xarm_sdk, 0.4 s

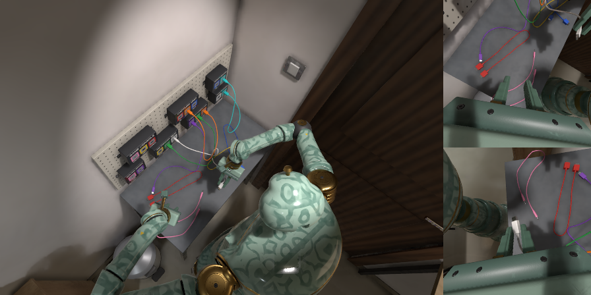R 333 -61 962, -16 48 -87, 94 33 1, 16. L 370 187 992, 24 -44 -87, -87 -50 1, 30. Base. Camera 103 288 2103, 29 -36 -89, -63 -77 11
right.set_servo_cartesian([333.0, -60.9, 961.6, 179.3, -30.1, 109.6])
right.set_gripper_position(127)
left.set_servo_cartesian([370.4, 187.4, 991.8, 179.2, -30.0, -59.8])
left.set_gripper_position(232)
base.move(0.0, 0.0, 0.0)

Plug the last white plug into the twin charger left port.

right.set_servo_cartesian([320.1, -130.0, 993.2, 179.9, -30.1, 100.3])
right.set_gripper_position(2)
left.set_servo_cartesian([370.7, 187.9, 991.6, 179.1, -30.0, -59.8])
base.move(0.1, 0.0, 0.0)
